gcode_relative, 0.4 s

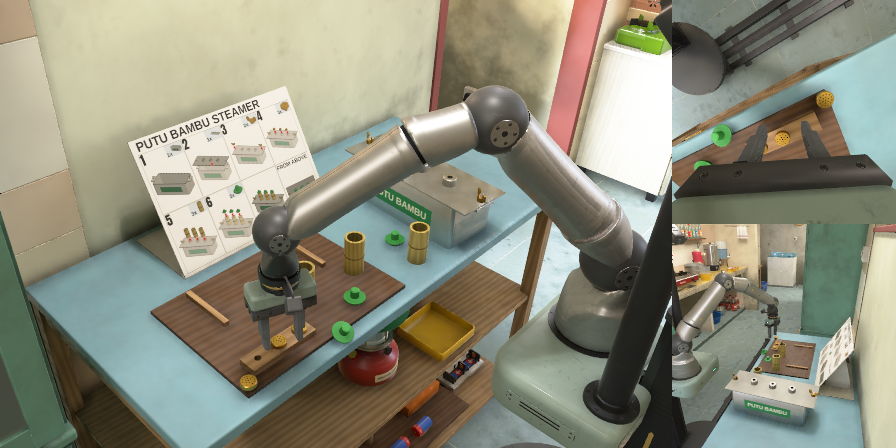R 389 467 81, 0 -1 -100, 38 93 -1, 48. Camera -256 1012 896, 57 -59 -57, -71 -70 2

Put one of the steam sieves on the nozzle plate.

G91 G1 X0.9 Y66.9 Z-16.0 A0.5 B0.1 C5.0 S48.1
